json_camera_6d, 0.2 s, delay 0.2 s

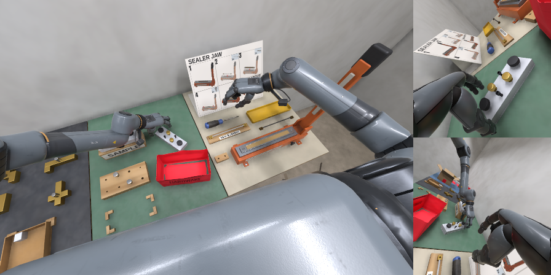R 102 -140 636, -40 42 82, -91 -29 -30, 24, tips 16 19 123, 26 73 125, 6 44 75, -13 40 67. L -234 -40 794, -8 33 94, -78 57 -27, 77, tips 16 -1 124, 28 -95 125, 6 -93 124, -13 -40 66. Base. Camera 719, 0 -50 -87
{"right": {"position": [0.102, -0.140, 0.636], "rotation": [-0.112, 0.863, -0.493, -0.909, -0.289, -0.300], "gripper": 0.024, "thumb": [0.016, 0.019, 0.123], "index": [0.026, 0.073, 0.125], "middle": [0.006, 0.044, 0.075], "ring": [-0.013, 0.040, 0.067]}, "left": {"position": [-0.234, -0.040, 0.794], "rotation": [0.623, 0.752, -0.214, -0.778, 0.568, -0.267], "gripper": 0.077, "thumb": [0.016, -0.001, 0.124], "index": [0.028, -0.095, 0.125], "middle": [0.006, -0.093, 0.124], "ring": [-0.013, -0.040, 0.066]}, "base": [0.000, 0.000, 0.000]}

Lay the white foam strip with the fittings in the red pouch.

{"right": {"position": [0.102, -0.140, 0.636], "rotation": [-0.112, 0.863, -0.493, -0.909, -0.289, -0.299], "gripper": 0.023, "thumb": [0.016, 0.019, 0.124], "index": [0.026, 0.074, 0.125], "middle": [0.006, 0.044, 0.075], "ring": [-0.013, 0.040, 0.067]}, "left": {"position": [-0.232, -0.044, 0.785], "rotation": [0.630, 0.746, -0.217, -0.773, 0.575, -0.270], "gripper": 0.078, "thumb": [0.016, 0.001, 0.124], "index": [0.027, -0.095, 0.125], "middle": [0.006, -0.094, 0.124], "ring": [-0.013, -0.040, 0.067]}, "base": [0.000, 0.000, 0.000]}
